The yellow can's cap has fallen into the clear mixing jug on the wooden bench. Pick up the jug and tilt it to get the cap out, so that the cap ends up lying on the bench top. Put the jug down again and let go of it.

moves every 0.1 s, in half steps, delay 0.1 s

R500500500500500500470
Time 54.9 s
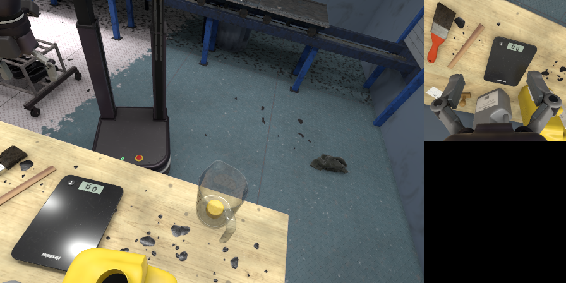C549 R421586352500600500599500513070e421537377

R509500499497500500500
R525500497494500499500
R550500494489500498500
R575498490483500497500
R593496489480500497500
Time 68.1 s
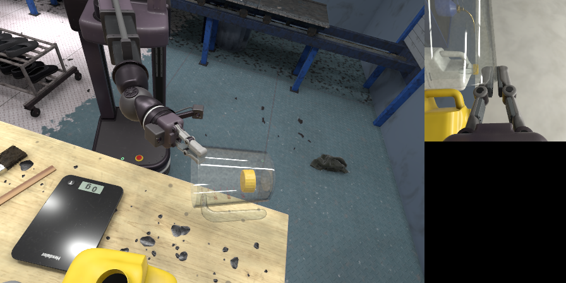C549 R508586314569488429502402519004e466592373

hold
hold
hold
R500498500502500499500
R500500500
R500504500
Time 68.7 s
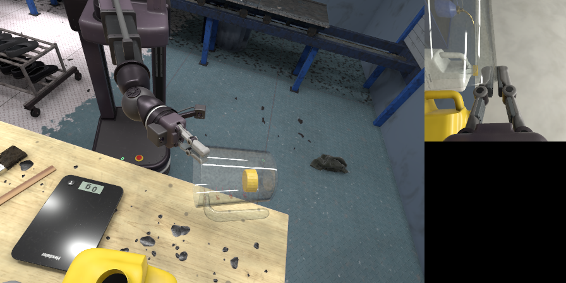C549 R508586314569488429501402518004e466592373

R500514500e500516500
R500526500499500498500e500530500
R500538500e500540500
R500550500e500544500
R500558500e500544500
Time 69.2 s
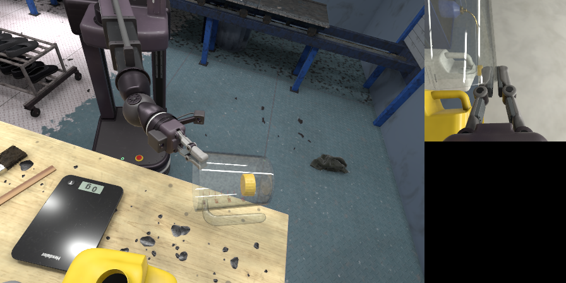C549 R508593314569488429501402518004e466600373

R500554500e500544500
R500550500e500544500
R500550500e500544500
R500548500e500544500
R500548500e500544500
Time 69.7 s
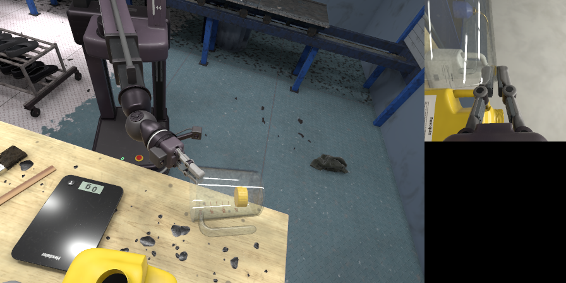C549 R508606314570490429503401517004e466613373

R500550500e500544500
R500550500e500544500
R500548500e500544500
R500548500e500544500
R500548500e500544500
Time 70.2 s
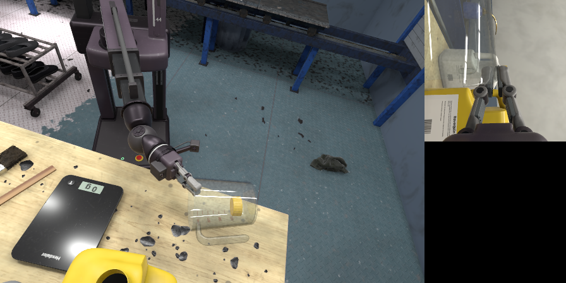C549 R508619314570490429503402517004e466625373

R500542500e500544500
R500530500e500540500
R500518500e500522500
hold
hold
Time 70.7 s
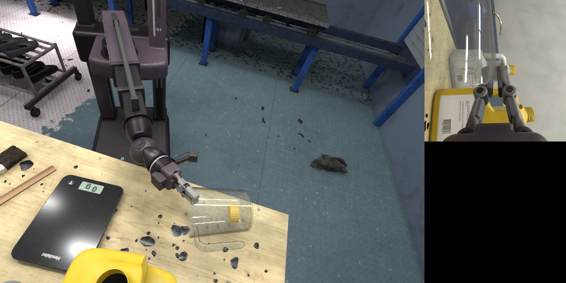C549 R508627314569488429501402518004e466633373

hold
hold
R496498498504500495500
R492498496507498493500
R490498497509498491500
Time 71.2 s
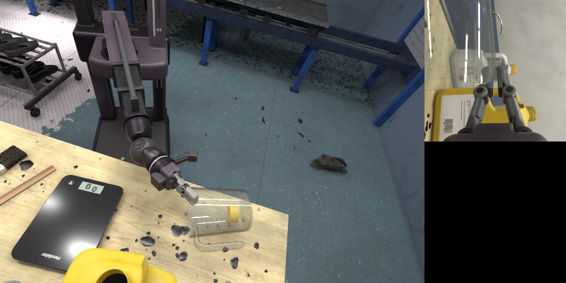C549 R507627314569488429499401516004e466633372

R490498497507498490500
R493498497507498493500
R495498496505500494500
R496498498504500495500
R496498498504498495500
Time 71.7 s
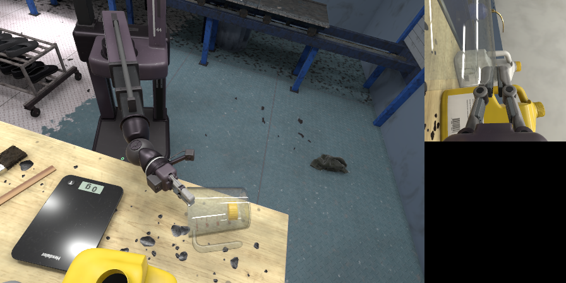C549 R506627313569488429492401510004e464633372

R496498498504498495500
R495498496504500495500
R496498498504500495500
R496498498505500494500
R496500498505500494500
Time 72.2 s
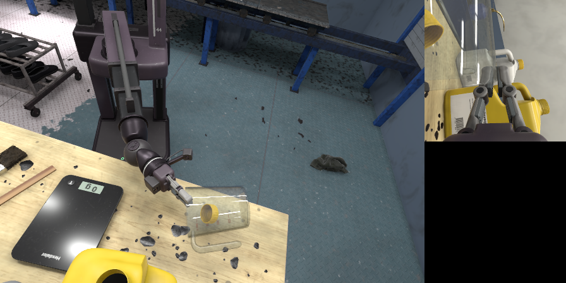C549 R504627312569487429488401506004e463633371

R496500498505498496500
R496498498504498495500
R495498496504500495500
R496500498505500496500
R496500498505500496500
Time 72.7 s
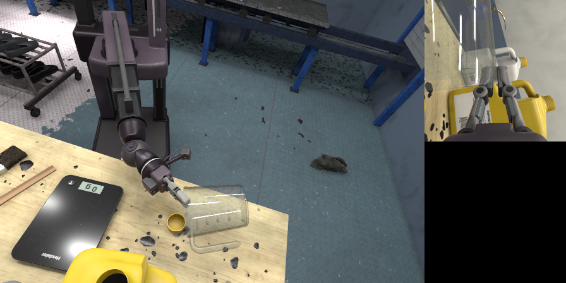C549 R503627312570488429485401501004e462633370

R496498498504500495500
R495498496504498495500
R495500496505498494500
R496500498505500494500
R494498499504500495500
